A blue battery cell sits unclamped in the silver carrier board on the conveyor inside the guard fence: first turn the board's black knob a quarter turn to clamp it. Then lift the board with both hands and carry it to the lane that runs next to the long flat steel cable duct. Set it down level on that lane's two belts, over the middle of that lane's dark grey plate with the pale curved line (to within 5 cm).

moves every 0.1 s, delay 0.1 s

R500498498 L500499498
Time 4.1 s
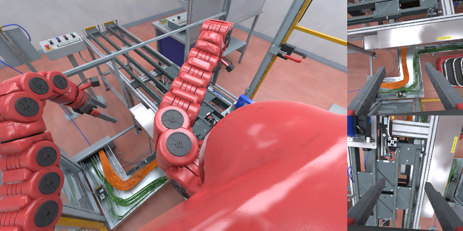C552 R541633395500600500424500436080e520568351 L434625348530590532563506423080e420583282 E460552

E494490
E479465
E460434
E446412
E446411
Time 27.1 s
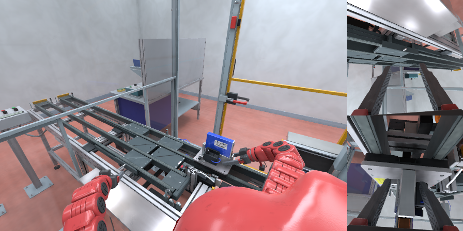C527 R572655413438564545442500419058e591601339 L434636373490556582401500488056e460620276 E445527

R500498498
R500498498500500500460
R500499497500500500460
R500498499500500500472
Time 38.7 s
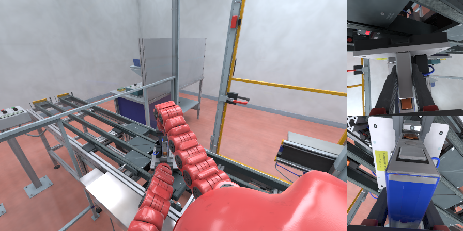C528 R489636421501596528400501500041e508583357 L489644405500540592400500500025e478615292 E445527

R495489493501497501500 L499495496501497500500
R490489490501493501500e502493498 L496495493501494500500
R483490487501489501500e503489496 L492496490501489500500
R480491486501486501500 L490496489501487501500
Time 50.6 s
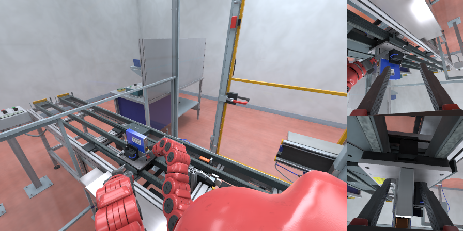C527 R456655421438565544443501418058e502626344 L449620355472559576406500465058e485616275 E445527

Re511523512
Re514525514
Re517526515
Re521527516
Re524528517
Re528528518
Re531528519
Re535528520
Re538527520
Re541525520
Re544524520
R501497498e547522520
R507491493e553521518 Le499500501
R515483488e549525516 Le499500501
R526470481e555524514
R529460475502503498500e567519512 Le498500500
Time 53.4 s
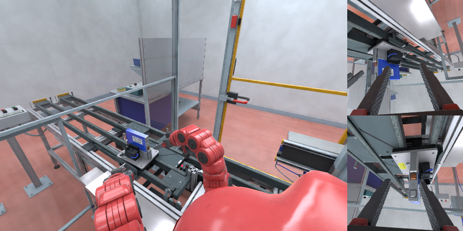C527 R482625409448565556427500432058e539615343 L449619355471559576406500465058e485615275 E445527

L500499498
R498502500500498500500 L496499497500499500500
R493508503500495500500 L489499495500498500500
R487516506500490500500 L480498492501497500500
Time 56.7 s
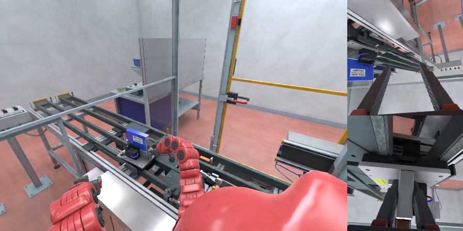C527 R459654422434565539449500414025e518628351 L423618347462557573411500454058e470617275 E445527

hold
R502499500500501500500
R501499499500502500500
R499499498500504500500
R498499497500505500500
R497498496499506500500
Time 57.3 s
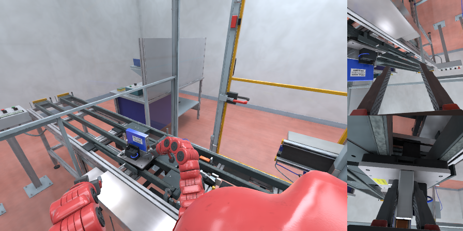C527 R459654421435564541447501415025e518629349 L423619347462557573411500454058e470617275 E445527

R496498496499505500500
R496498496499504500500
R496498497499503500500
L500499499
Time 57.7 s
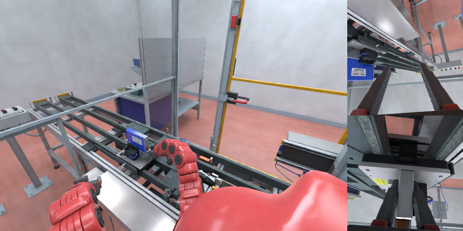C527 R458654420437564543443500418025e517630348 L422618346462557573411500454058e470617275 E445527

R498496499500501500533
hold
hold
hold
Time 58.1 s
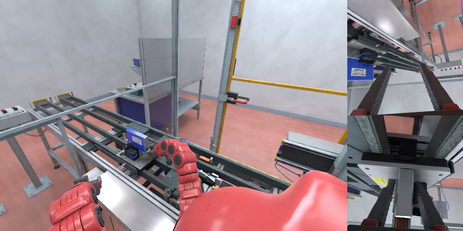C527 R457654420437564544443500418055e517630348 L423619347462557573411500454058e470618275 E445527

hold
hold
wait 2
R506493494
R513486490
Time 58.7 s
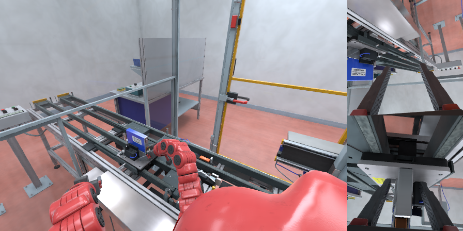C527 R457654420438565544442500418058e517630348 L423619347462557573411500454058e470617275 E445527

R522477484
R527471481500500500500
R530467479500501500500
R531466479500502500500
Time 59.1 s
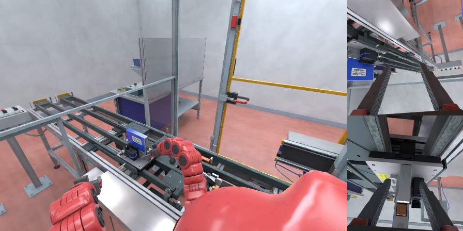C527 R464646415438564545442501419058e526627346 L423619347462557573411500454058e470617275 E445527

R532465481500504500500
R532466483499506500500
R527470487499506500500
R520477491499505500500
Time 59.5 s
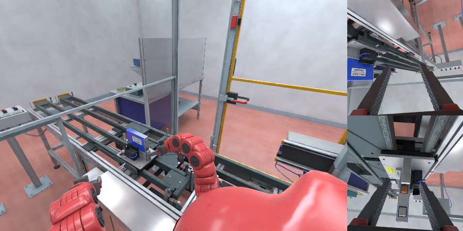C527 R475635409441564549437501422058e535622343 L423619347462557573411500454058e470617275 E445527

R511486494
hold
R502496498
hold
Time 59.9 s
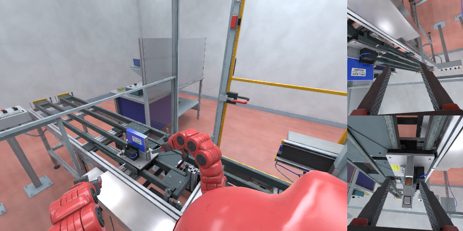C527 R478630408443565550434501425058e537620343 L423619347462557573411500454058e470617275 E445527

hold
hold
hold
hold
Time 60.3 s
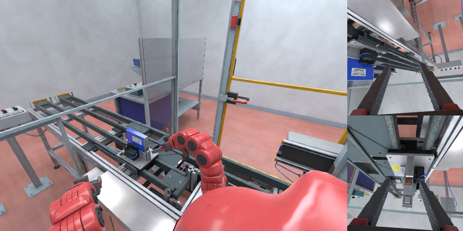C527 R479630408443565550434501424058e537620343 L423619347462557573411500454058e470617275 E445527

hold
hold
hold
hold
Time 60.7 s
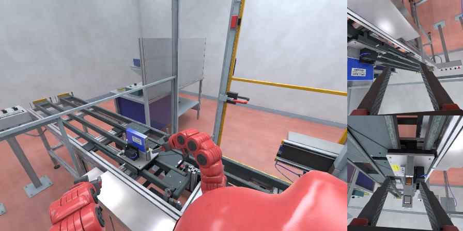C527 R479630408443565550435501424058e537620343 L423619347462557573411500454058e470617275 E445527

hold
hold
hold
hold
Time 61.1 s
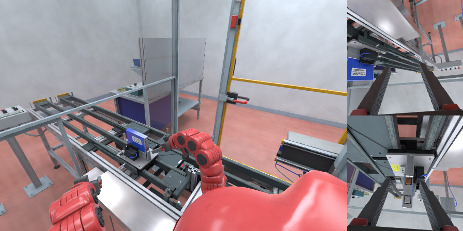C527 R479630408443565550435501424058e537620343 L423619347462557573411500454058e470618275 E445527

done
